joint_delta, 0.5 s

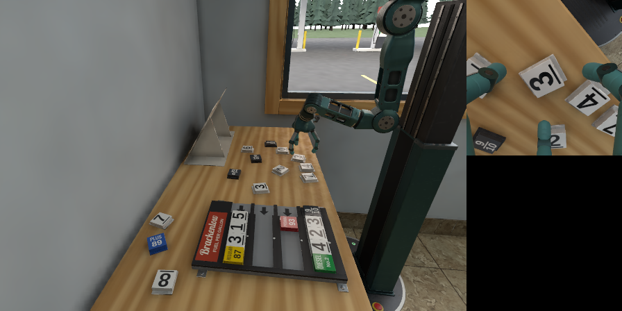R joints 6 -12 120 -37 -91 -117, 316 -94 62, 0 0 -100, -25 97 0, 98, tips 0 -57 153, 50 29 153, -49 28 153. Torso joints 812. Base. Camera 484 976 573, 12 -88 -47, -99 -13 -1

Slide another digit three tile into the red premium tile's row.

R495496428497557550482t500510500i490494500m510494500 B500500500
